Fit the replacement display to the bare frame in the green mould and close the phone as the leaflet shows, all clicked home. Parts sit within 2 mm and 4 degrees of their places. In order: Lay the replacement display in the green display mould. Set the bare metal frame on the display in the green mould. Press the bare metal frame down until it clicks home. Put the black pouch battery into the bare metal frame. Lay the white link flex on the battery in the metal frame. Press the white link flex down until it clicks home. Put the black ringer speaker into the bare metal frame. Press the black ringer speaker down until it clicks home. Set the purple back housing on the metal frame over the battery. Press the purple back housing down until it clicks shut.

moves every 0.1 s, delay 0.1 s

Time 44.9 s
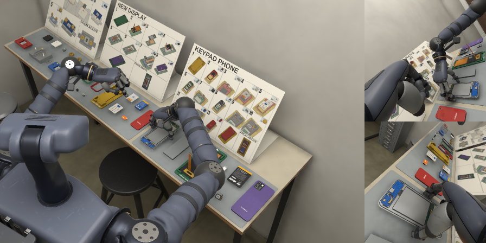C546 R481790517500600501428499569080t515498624i524593625m506594625r490540566l479539560e521741425 L447752528557582492419557511000t521456581i518452625m506456574r490460566l478461560e359761481

Ri500496500m500495500
Rt500505501i500499500m500498501
Rt501509501i499496500m500496500r500501499l500500499
Rt501515501i499494500m500493500r500500497l501500497
Rt501517500i499493500
Rt501517500r500500497l501501497
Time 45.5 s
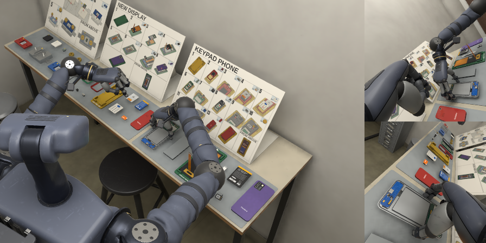C546 R481790517500600501428499569072t515501624i523588625m507589625r490540564l479539558e521741425 L447752528557582492419557511000t521456581i518452625m506456574r490460566l478461560e359761481

Rt501517500i500493500m500495500r500500497l501500497
Rt501517500m500494500r500500497l500500498
R500504500r500500497l500500498
R500503500
R500502500r500501497l500501498
R501501500
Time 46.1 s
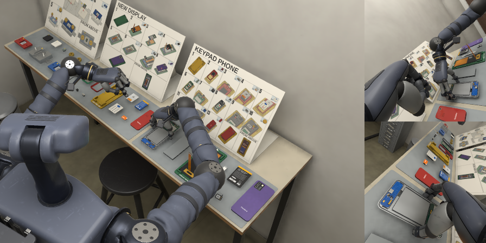C546 R481790517500600501428499569071t515502624i524587625m507588625r490540559l479539554e521741425 L447752528557582492419557511000t521456581i518452625m506456574r490460566l478461560e359761481

R501500499
Ri499492500r500501499l500501499
R500500500
R500499500
Rr499501499l500501499
R500497500
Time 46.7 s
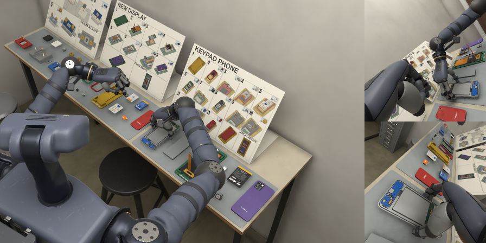C546 R481790516500600501428499569070t515503624i524588625m507589625r490541557l478541551e521741425 L447752528557582492419557511000t521456581i518452625m506456574r490460566l478461560e359761481

R500488500
R501479498
R506472493
R513469487
R522469480
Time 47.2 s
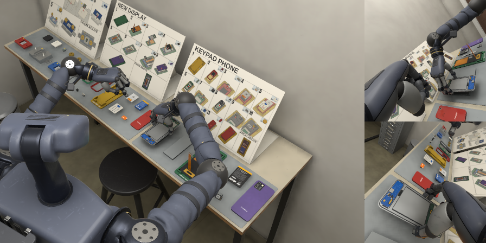C546 R482782515500600501428499569070t515503624i523588625m507589625r490542556l478542551e524738424 L447752529557582492419558511000t521456581i518452625m506456574r490460566l478461560e359761481

R527472475e529489478
R530472472e530487475
R530472472499499501500e527487475
R529473472
R529475472
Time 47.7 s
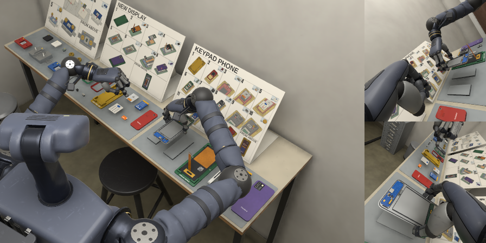C546 R496766502500600501427499569070t515503624i523588625m507589625r490542556l478542551e539731413 L447752528557582492419558511000t521456581i518452625m506456574r490460566l478461560e359761481

R530482471
R531491471
R530501472
R527506474
R521507479
